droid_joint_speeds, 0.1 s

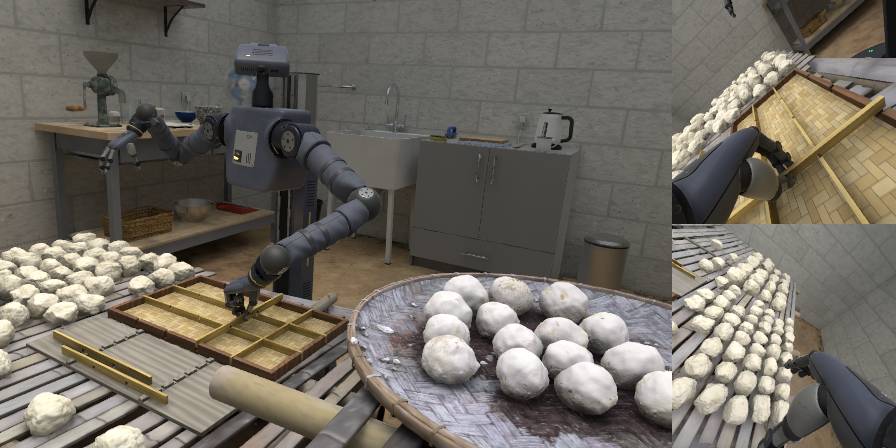R joints -8 65 33 139 68 -94 32, 382 -364 321, 0 0 -100, 100 0 0, 96, tips 15 -12 123, 21 106 124, 4 106 125, -13 107 122, -28 104 102. L joints 2 66 -22 88 110 -65 -89, 391 384 39, 1 -8 -100, -19 98 -8, 1, tips 15 -38 125, 24 -54 125, 7 -53 126, -10 -43 56, -21 -40 54. Torso joints 472. Base. Camera 1132 1427 623, -70 -67 -25, -71 71 6

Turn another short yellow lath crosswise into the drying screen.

[0.00, 0.00, 0.00, 0.00, 0.00, 0.00, 0.00, 0.00, 0.000, 0.000, 0.000, 0.000, 0.000, 0.000, 0.000, 0.000, 0.000, 0.000, 0.000, 0.000, 0.000, 0.000, 0.000, 0.00, -0.05, -0.02, -0.06, -0.02, 0.01, -0.05, 1.00, 0.000, 0.000, 0.000, 0.000, 0.000, 0.000, 0.000, 0.000, 0.000, 0.000, 0.000, 0.000, 0.000, 0.000, 0.000, 0.000, 0.000, 0.000, 0.00]
